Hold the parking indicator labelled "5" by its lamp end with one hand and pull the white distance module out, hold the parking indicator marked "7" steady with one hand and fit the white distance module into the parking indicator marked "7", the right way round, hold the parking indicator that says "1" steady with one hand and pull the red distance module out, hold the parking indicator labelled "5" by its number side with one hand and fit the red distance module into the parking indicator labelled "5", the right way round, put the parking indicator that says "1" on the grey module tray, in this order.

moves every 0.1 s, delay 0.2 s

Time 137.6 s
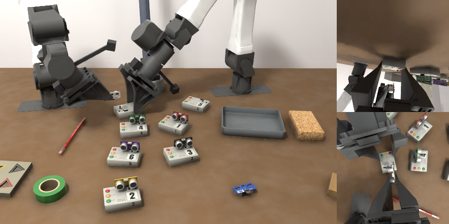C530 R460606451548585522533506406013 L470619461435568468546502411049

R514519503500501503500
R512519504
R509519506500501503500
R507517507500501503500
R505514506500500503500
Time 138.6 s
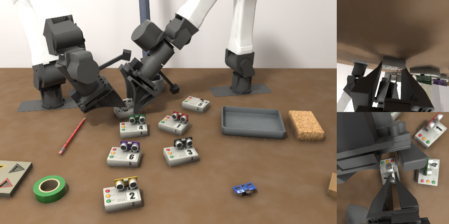C530 R466614455545586524536507407013 L470619461435568468546502411049

hold
hold
R500504501502500500500
R503502501502500498500
R503501501
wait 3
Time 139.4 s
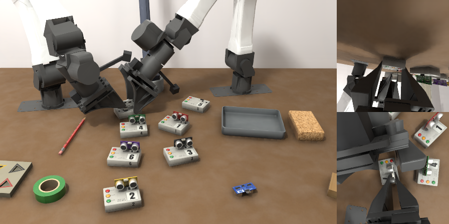C530 R467614454545586524536507407013 L470619461435568468546502411049

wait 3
R502501501
R501503501502500500500
R497509501502500503500
R491515502501501507500
R487519503501501510500
R483522504501501512500
R482522504
R482522505
R482521505502501512500
hold
hold
R485520508503500510500
R488518510504499509500
R489518512505499508500
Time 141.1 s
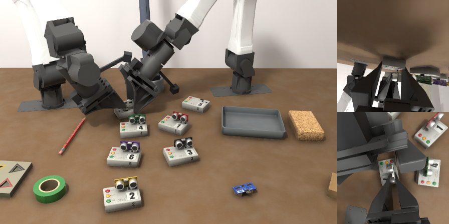C530 R467615454544586524535508407013 L470619461435568468546502411049

R490518512506499508500
R489518513506499508500
R487519514506499510500
R478527514505500516500
R467536513504500523500
R459541513503501528500
R452545513503501532500
R450546513503501533500
R449546513
hold
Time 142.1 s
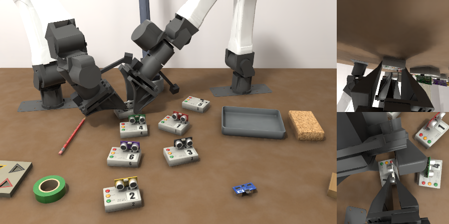C530 R467616455543587526536511407013 L470619461435568468546502411049

R449545514502500532500
R450545514
R450545514502500532500
R451544514502500531500
R460536511501500526500
R470527508501501519500
R481518505500501513500
R490509502500501507500
R495502502499500502500
R498496502499500499500
R502488503499499495500
R505482503498499492500
R505483503498499492500
hold
R500495504501499498500
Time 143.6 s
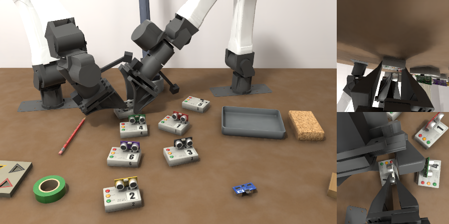C530 R467614454545585525536509407013 L470619461435568468546502411049

R496502504502500502500
R495504504
R495504504
hold
hold
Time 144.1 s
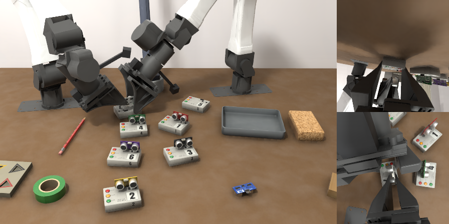C530 R468612454548584524536506407013 L470619461435568468546502411049

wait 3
R497504503504500501500
R498505502506500500500
R498506501508500500500
R498506502509500499500
hold
hold
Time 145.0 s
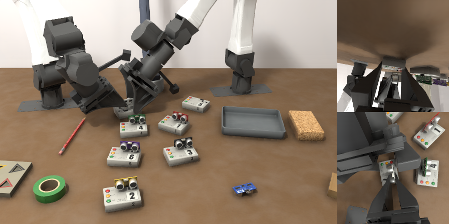C530 R467614454546584527535510407013 L470619461435568468546502411049

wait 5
R501500501501499499500
R501502499501500500500
R497507500501500503500
R492512501501500506500
R487517502500500509500
R483520504500500511500
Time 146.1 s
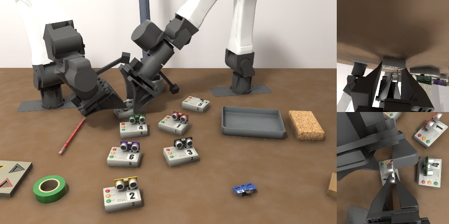C530 R467614454547583529535513407013 L470619461435568468546502411049

R482520504500500512500
R482520505
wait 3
R487514503500500509500
R492507501500500505500
R500494500500499498500
R507482499500499492500
R508480499500499491500
hold
R504488498499499495500
R500495498499499499500
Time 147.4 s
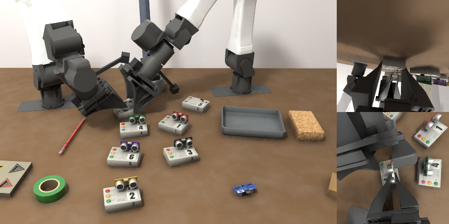C530 R467613454548582530535513407013 L470619461435568468546502411049

R499497498
hold
hold
R500497497
hold
hold
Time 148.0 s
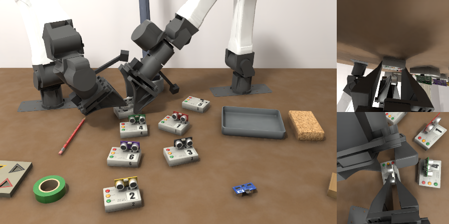C530 R467613455549582530535513407013 L470619461435568468546502411049

L502506501
hold
hold
R501498494493499502500
R502498492489499503500
R502498491488499503500
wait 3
R503497492
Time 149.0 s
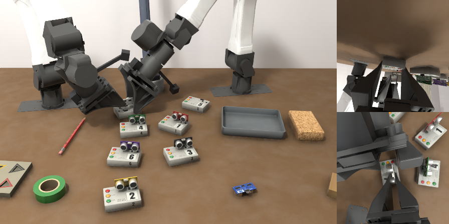C530 R467613455547584527537509408013 L470619461435568468546502411049

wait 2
R504499494497499499500
R504501494498498499500
R503502494
R503502495
hold
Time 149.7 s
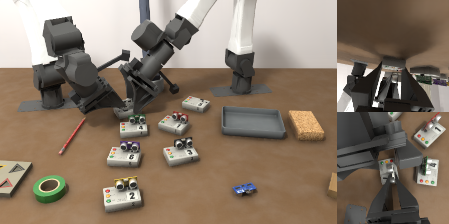C530 R467613454546585525537508407013 L470619461435568468546502411049

hold
hold
hold
hold
R504496495497500498500
R504494495497501498500
R505493495
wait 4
